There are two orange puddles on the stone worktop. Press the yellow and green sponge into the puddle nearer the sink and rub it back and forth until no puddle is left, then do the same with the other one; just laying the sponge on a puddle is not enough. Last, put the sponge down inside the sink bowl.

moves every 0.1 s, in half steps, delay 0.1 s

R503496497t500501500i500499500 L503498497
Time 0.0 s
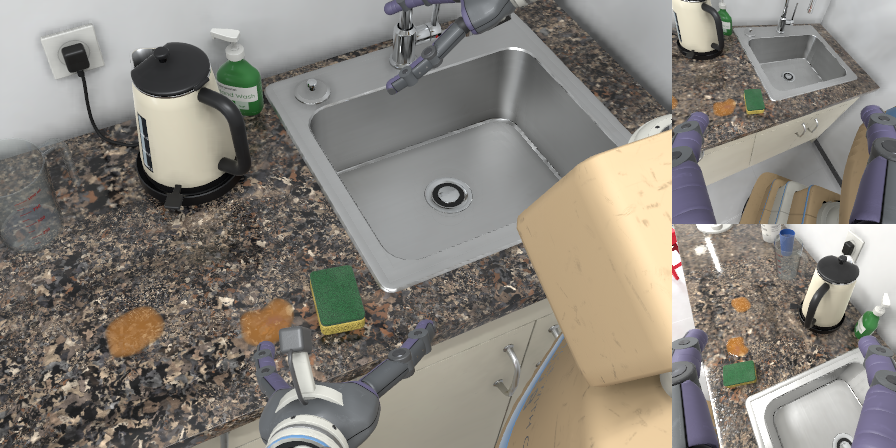C551 R516661451417555501502501600126t500426646i500574647e628636441 L499660345516548586596472497126t500575646i500426647e461648244

R501502493t500503501i500496502
R497512487500498497500t500509503i500487504
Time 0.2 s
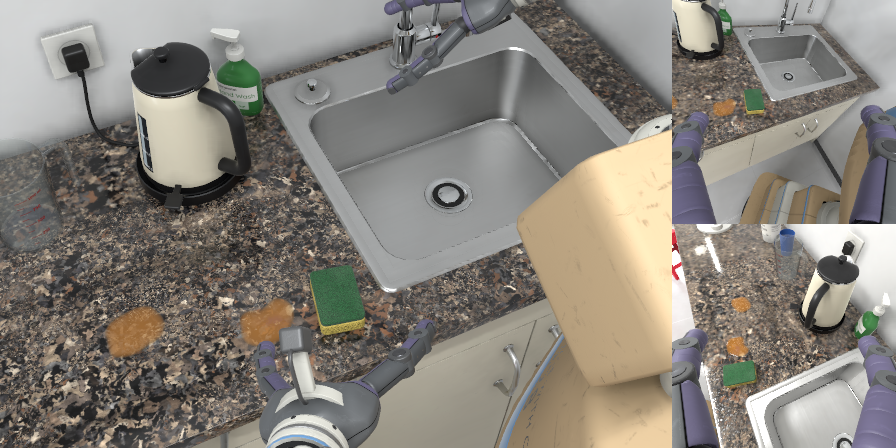C551 R516661451417555501502501600126t500426646i500573647e628636441 L499660345517548586596472497126t500575646i500426647e461648244

R492530475501494493500t500503501i500495502
R487548463502492488500t500506502i500489503
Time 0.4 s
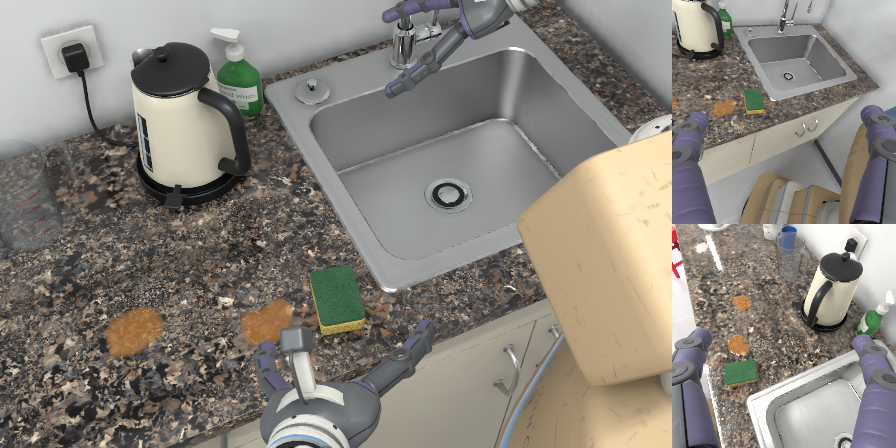C551 R515664450417556500501501600118t500431648i500566649e627636441 L499660345516548586596472497126t500575646i500426647e461647244

R481566451503490484500t500495498i500507497
R478580442503488481500
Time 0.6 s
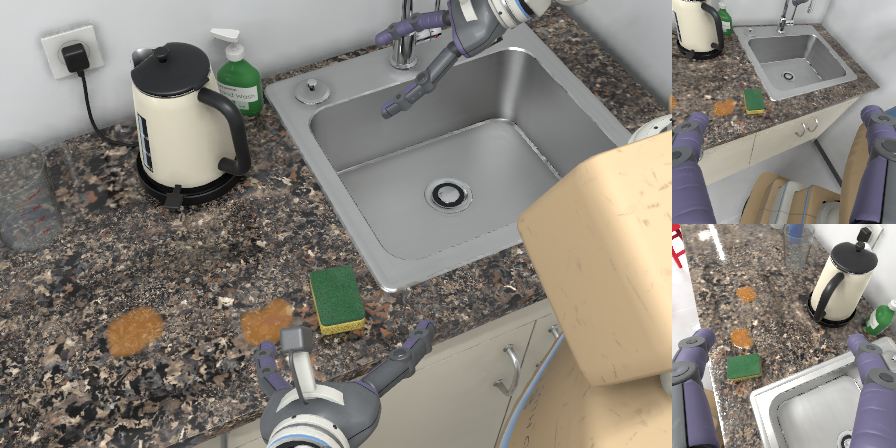C551 R514670445420560498498501600114t500433648i500563650e625636443 L499660345516548586596472497126t500575646i500426647e461647244

R477586440503488481500
R477586440503488481500
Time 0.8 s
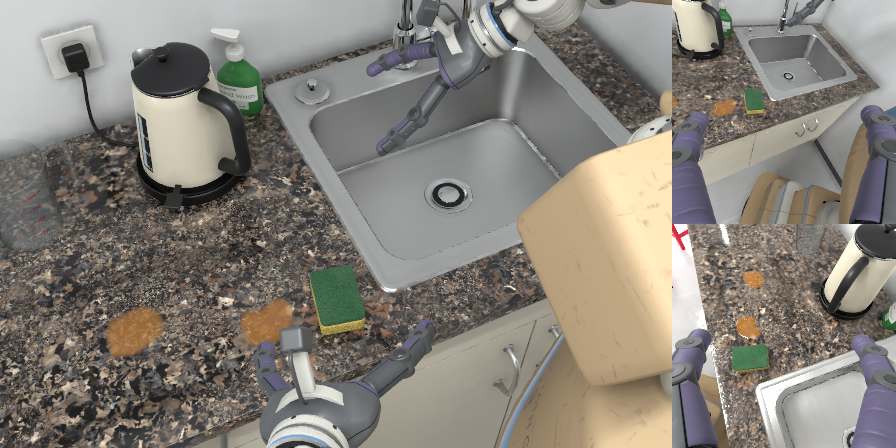C551 R510681438426567495493500600126t500427646i500571647e616638449 L499660345516548586596472497126t500575646i500426647e461647244

R477588437504486480500
R477586437504486480500
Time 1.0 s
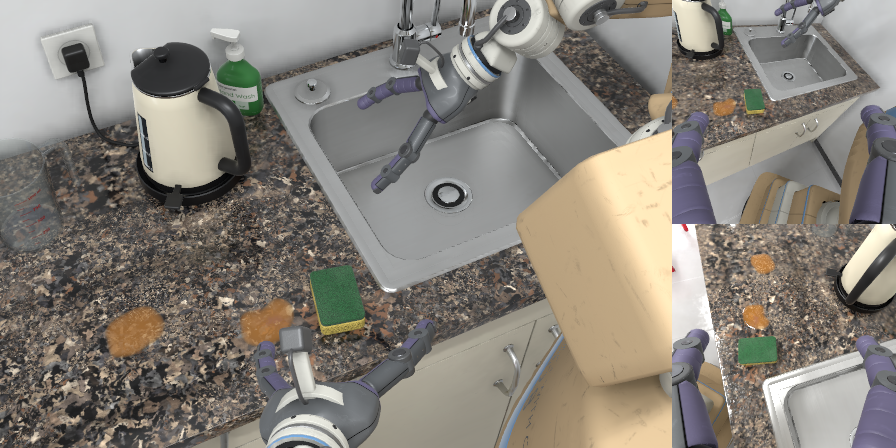C551 R508689433430571493489500599126t500427646i500572647e612641452 L499660345516548586596472497126t500575646i500426647e461647244

R478580442503488481500
R481572448503490484500
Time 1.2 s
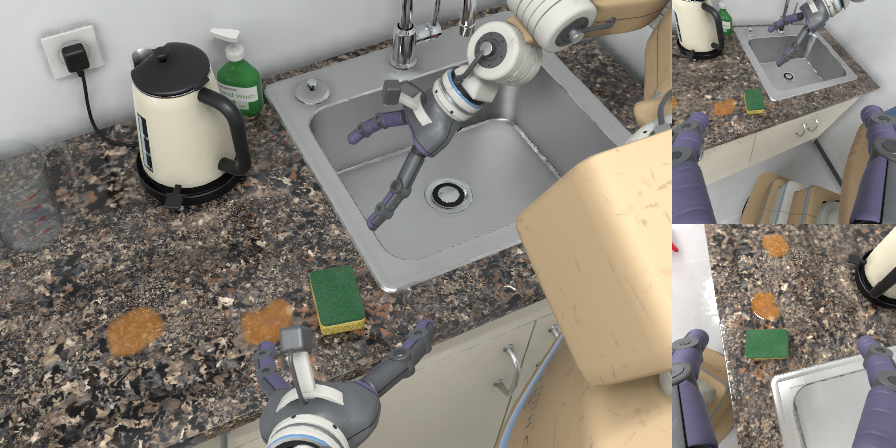C551 R506698427435576490484499599126t500427646i500572647e602647456 L499660345516548586596472497126t500575646i500426647e461647244

R486556457503492487500
R492534472502496491500
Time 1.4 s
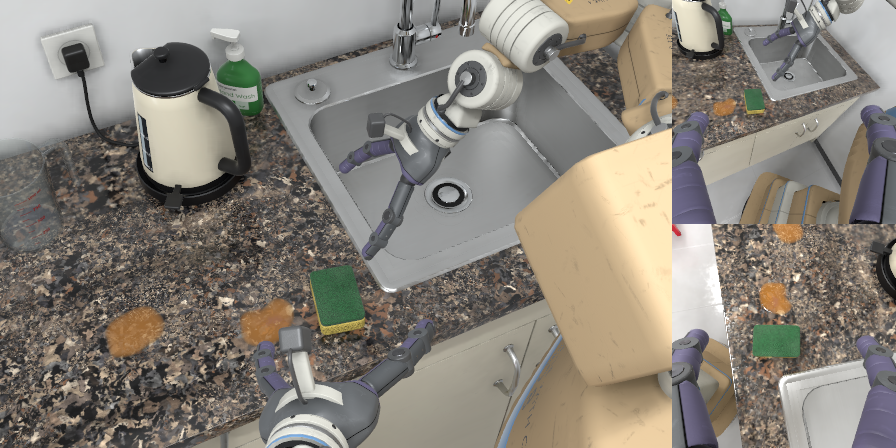C551 R504706422440579488480500598126t500427646i500572647e593654458 L499660345516548586596472497126t500575646i500426647e461647244

R496516483501498496500
hold
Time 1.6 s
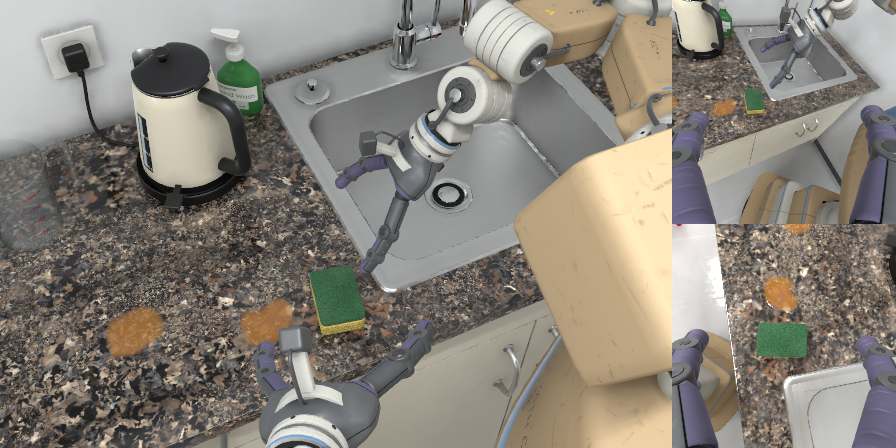C551 R503709420442581488479500598126t500427646i500572647e587658458 L499660345516548586596472497126t500575646i500426647e461647244

hold
hold
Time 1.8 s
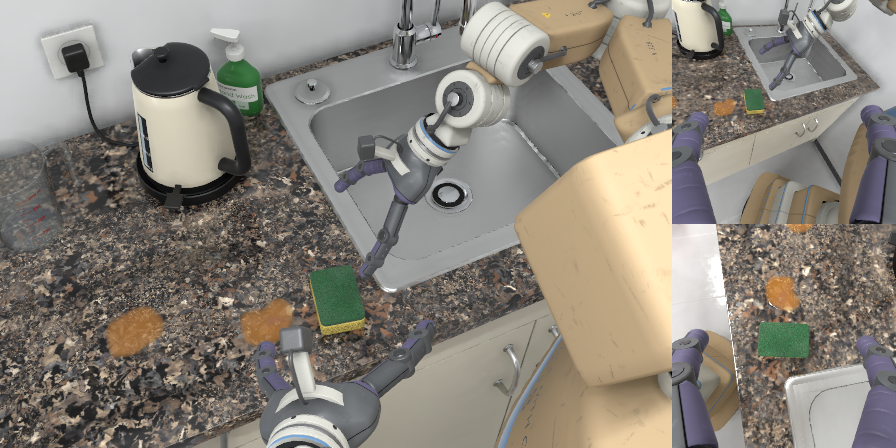C551 R503710419443581488479500598126t500427646i500572647e586659458 L499660345516548586596472497126t500575646i500426647e461647244

hold
hold
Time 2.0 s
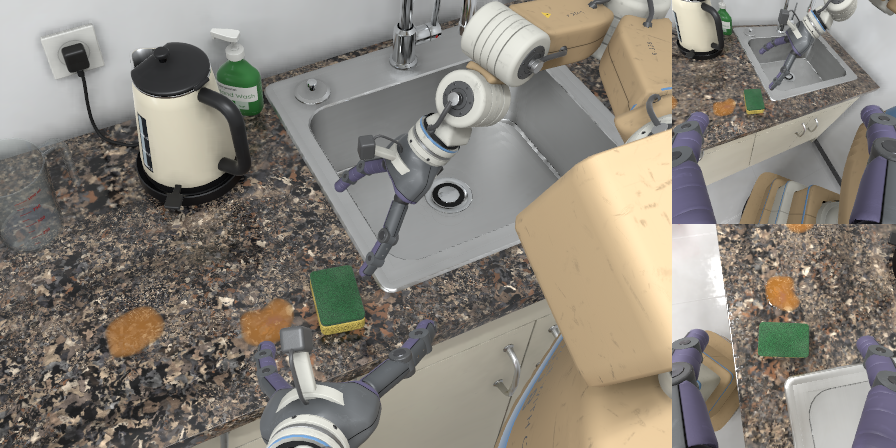C551 R503710420443581488479500598126t500427646i500572647e586659458 L499660345516548586596472497126t500575646i500426647e461647244

R503496497
R504494495
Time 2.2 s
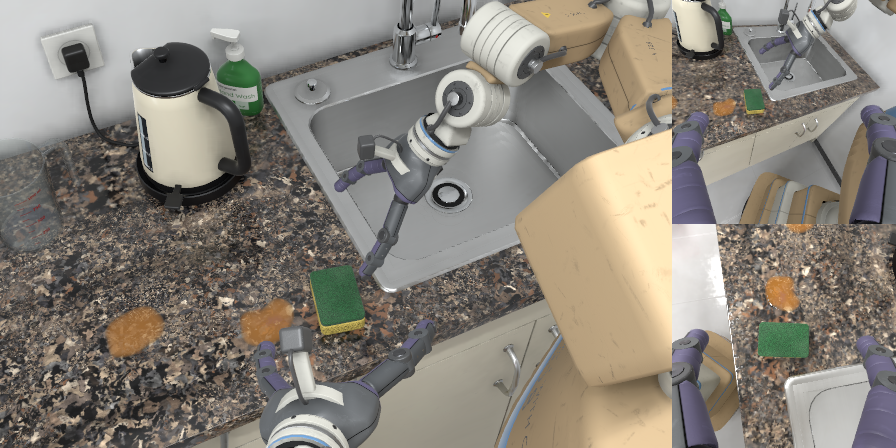C551 R503710420443581488479500598126t500427646i500572647e586659458 L499660345517548586596472497126t500575646i500426647e461647244

hold
R501496496
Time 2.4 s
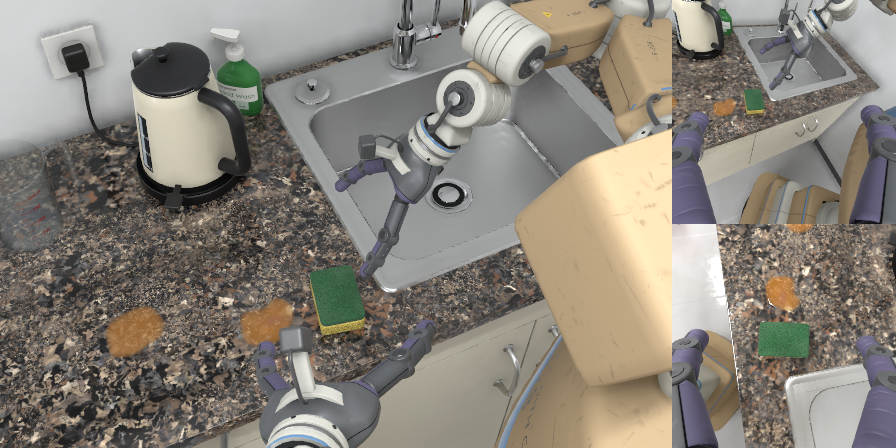C551 R503709419443581488479500598126t500427646i500572647e586658458 L499660345517548586596472497126t500575646i500426647e461647244

hold
R500498497 L501498496
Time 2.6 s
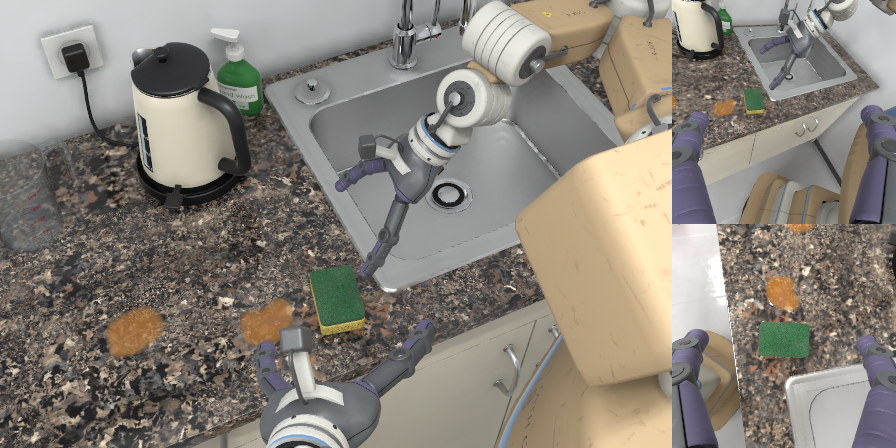C551 R503709419443581488479500598126t500427646i500572647e586658458 L499660345517548586596472497126t500575646i500426647e461647244

R501508498e497510500 L501508496e499516502
R503522497e496530499 L503522497e498536506
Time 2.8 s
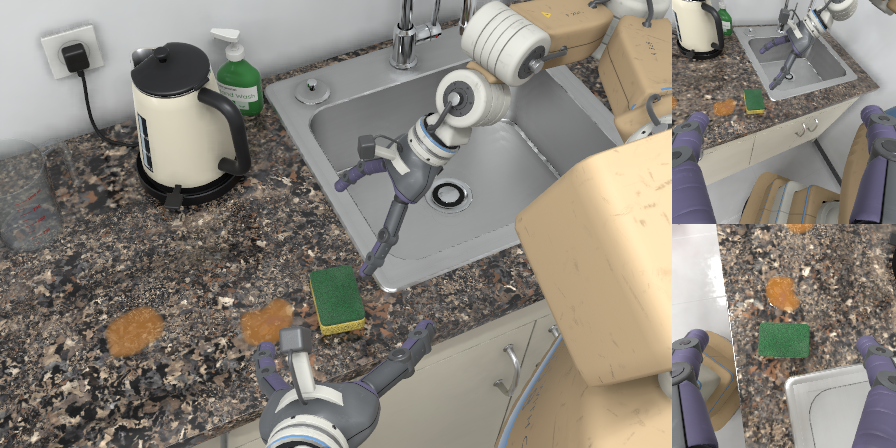C551 R503709419443581488479500598126t500427646i500572647e586659458 L499660345516548586596472497126t500575646i500426647e461647244

R503538497e496550499 L503538497e499552507
R503548497e496558499 L501548498e499560504
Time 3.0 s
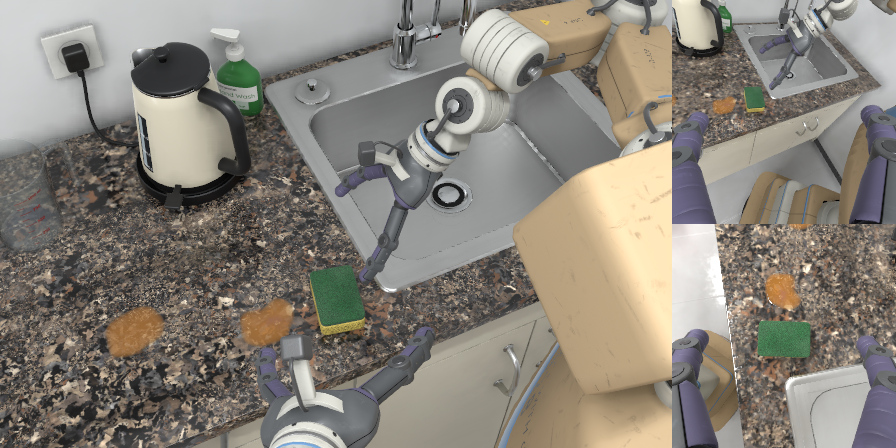C551 R503713419443581488479500598126t500427646i500572647e586661458 L499663345517548586596472497126t500575646i500426647e460651245

R501556498e497562497 L500556497e499566504
R501548498500500500500e497558497 L501550496e499558504
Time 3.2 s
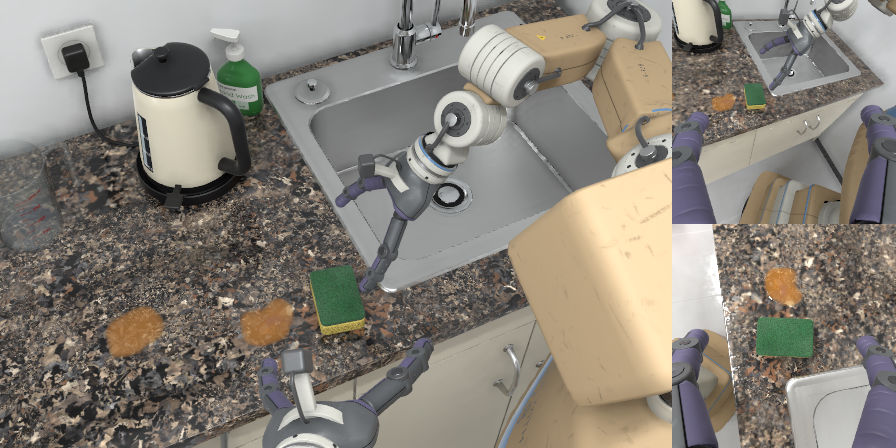C551 R503719419443581488479500598126t500427646i500572647e585667458 L499669345517548586596472497126t500575646i500426647e460657246

R503540497e496550499 L503540497e500548503
R503538497e494548501 L503538497e499546504
